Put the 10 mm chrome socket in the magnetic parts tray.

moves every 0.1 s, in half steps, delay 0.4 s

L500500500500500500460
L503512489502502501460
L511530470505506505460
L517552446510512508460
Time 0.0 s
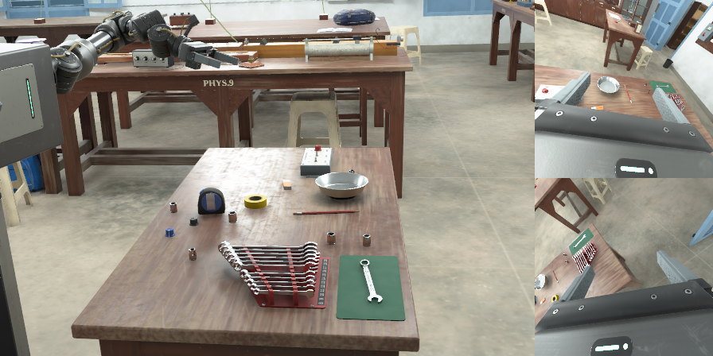C518 R378552502569566471447519418110e271509506 L471563704589527462464491407110e381544787

L520568427513516511460
L517576413514518513469
L511574406516518514500
L501568401516520514500e618592404
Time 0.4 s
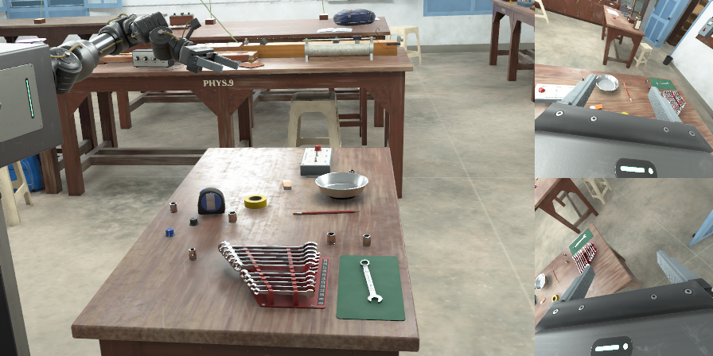C518 R378552502569566471447520418110e271509506 L472567700587530461461493408084e385547786

L494564394518520514500e604548405
L488558396518518512500e587510412
L483556395516518513500e577492412
L480554396516520514500e568482412
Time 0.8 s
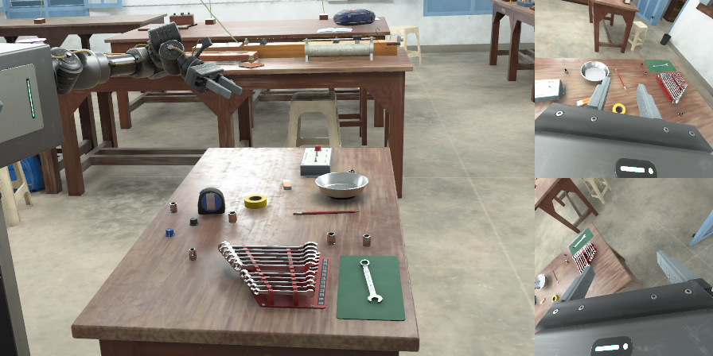C518 R378552502569566471447519418110e271509506 L475582681578542453449498414046e409569774

L475552395516520514500e564472411
L473550393516520514500e558464405
L469548396516518514500e554460406
L467548395516520514500e545458400
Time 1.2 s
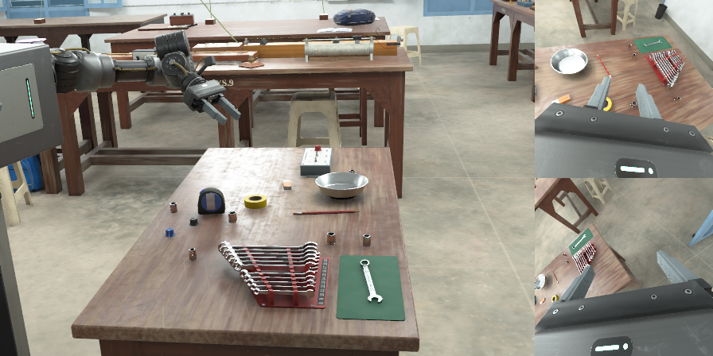C518 R378552502569566471447519418110e271509506 L472595660566555449438502422046e428574755

L466548397516520513500e538460399
L464548398516520513500e532476393
L462548398516520514500e525496386
L462550400516520514500e516512386
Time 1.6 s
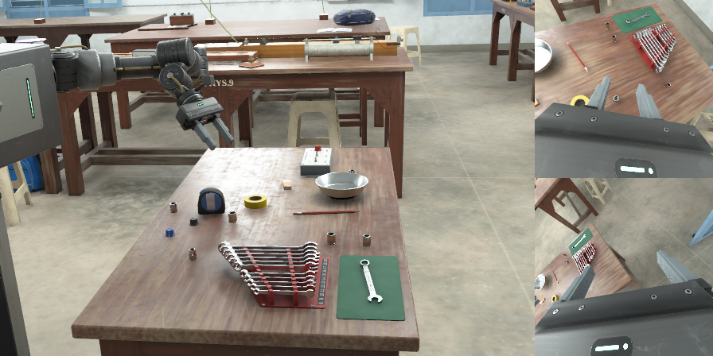C518 R378552502569566471447519418110e271509506 L467605638553567448427504431046e440568735

L460552401516520514500e508516385
L461556403516518513500e505518389
L464560408514518513500
L469570419513518511500
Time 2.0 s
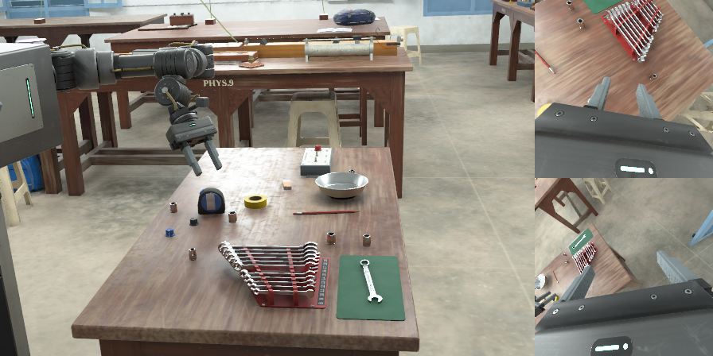C518 R378552502569566471447519418110e271509506 L459615616538577450418504443046e447563713

L477568434510514508500
L486562454505508505500
L495546474
L502526491
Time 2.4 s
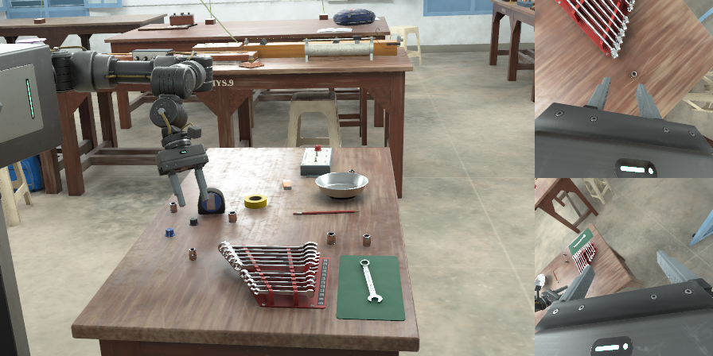C518 R378552502569566471447519418110e271509506 L451628596524586455411501455046e447567689

L502512500500500500500
hold
hold
L500502500
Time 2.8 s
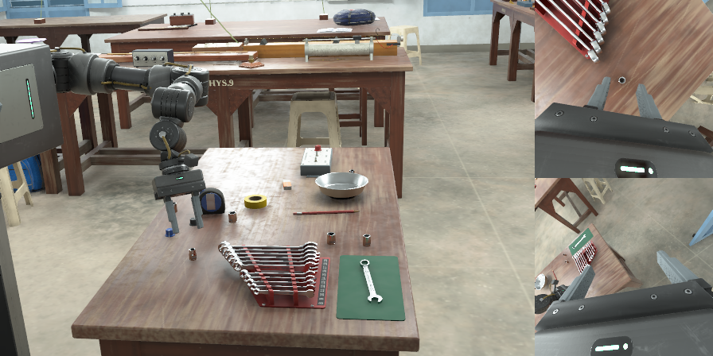C518 R378552502569566471447519418110e271509506 L449640588519588457408500460046e445573678

L501518498
L503536495
L504548493
L506548490498498500500
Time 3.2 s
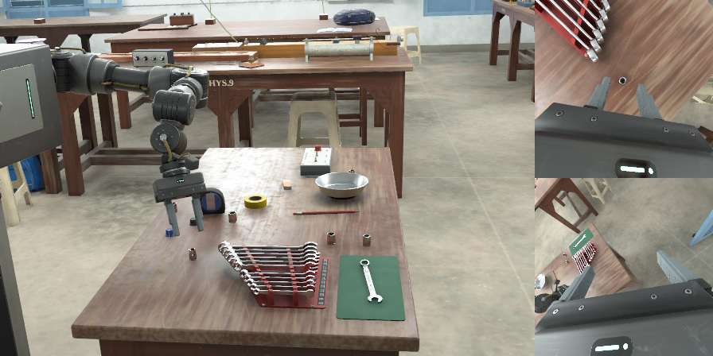C518 R378552502569566471447519418110e271509506 L449640588519588457408500460046e445574677

L504538493
L501526496
L501512498
hold
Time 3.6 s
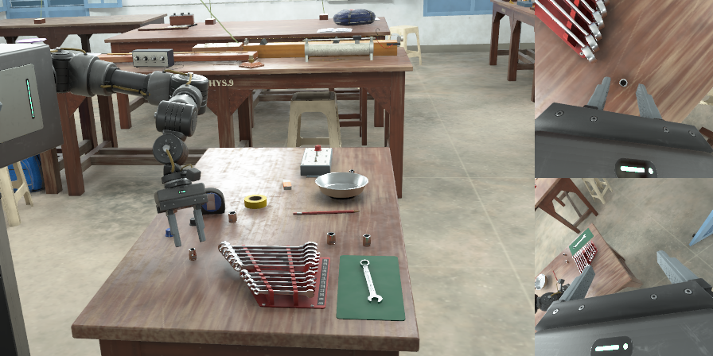C518 R378552502569566471447519418110e271509506 L450648586519588457408500460046e444578676

hold
hold
L500498500500500500460
L500498500500500500460
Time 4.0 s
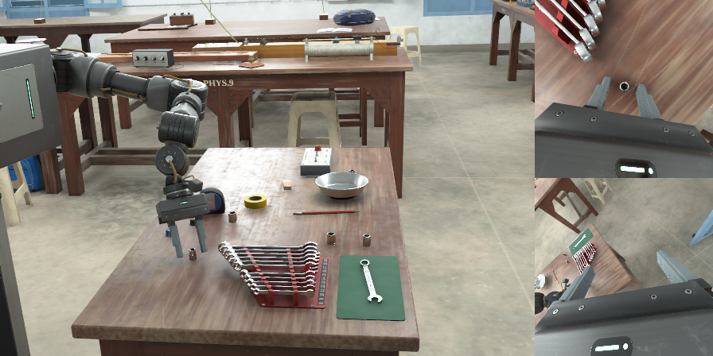C518 R378552502569566471447519418110e271509506 L451653585519588457409500459046e443582676

L500500500500500500460
L500500500500500500468
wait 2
L500492500
L500476502
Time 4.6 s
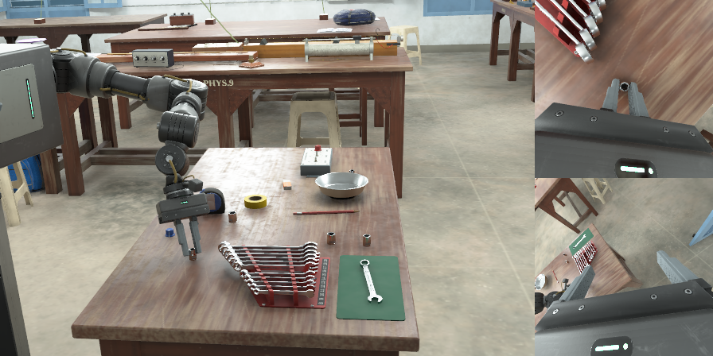C518 R378552502569566471447519418110e271509506 L451653585519588457409500459016e443582676

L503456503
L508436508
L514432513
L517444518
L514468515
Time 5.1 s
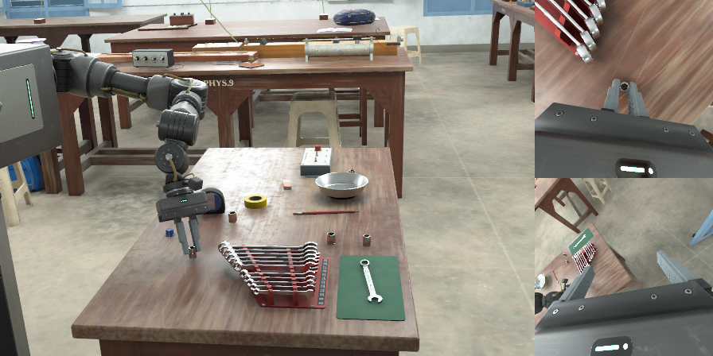C518 R378552502569566471447519418110e271509506 L451650585519588457409500459016e443581676

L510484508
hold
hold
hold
